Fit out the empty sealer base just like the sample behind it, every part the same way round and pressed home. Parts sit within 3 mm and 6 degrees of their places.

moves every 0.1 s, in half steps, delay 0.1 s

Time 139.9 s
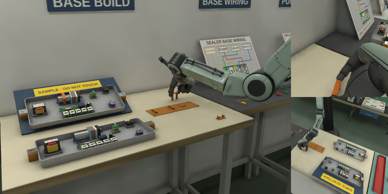C519 R536601566469586540577497564021t519527648i521581650m508553589r487548580e598565466

Rt500503500i500496499r500500499
Rt501509498i501490497m500500497r500500497
Rt501515496i502485495m500500496r500500496
Rt501516496i502485496r500500496
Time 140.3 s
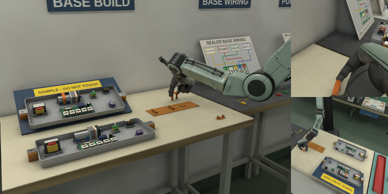C519 R536601566469586540577497564019t520528649i520579650m508553588r487548578e598565466

Rt501517496i502485496m500500496r500500497
R499498498m500500496r500500497
R498486497500498500500m500500496r500500497
R494472492500496500500m500500496r500501497
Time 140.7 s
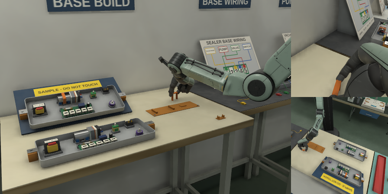C519 R536601566469586540577497564018t519528648i520578650m509553583r487548574e597565466

R483464480499492498500m500500496r500501497
R470458467500488500500
R455456451500482500500m500501497r500501497
R442458435500478500500
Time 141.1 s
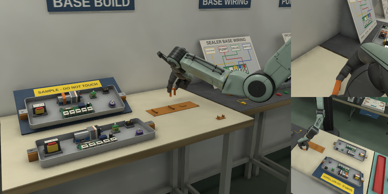C519 R532594562467586538573497569018t519529648i520579650m509553578r487549570e597565464

R431462424500472500500
R423468415500468500500m500500499r499502499
R419474413500468500500
R418480411498468501500
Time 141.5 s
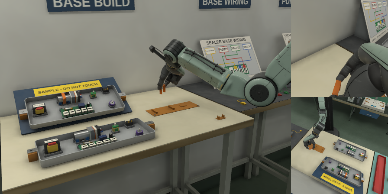C519 R515584542459586530555497584018t519529648i520579650m509554576r486551568e594567455

R418484411498466501500
R418486411500466500500
R417490409500466500500
R418494408498466501500
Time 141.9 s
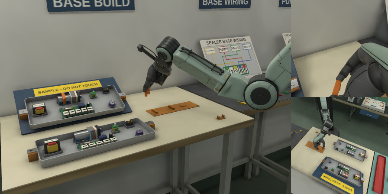C519 R496581522454587519532497595018t519529648i520579650m509554576r486552568e590566449

R417496409498466501500
R415496411498464501500
R417500409498464501500
R417502409500466503500
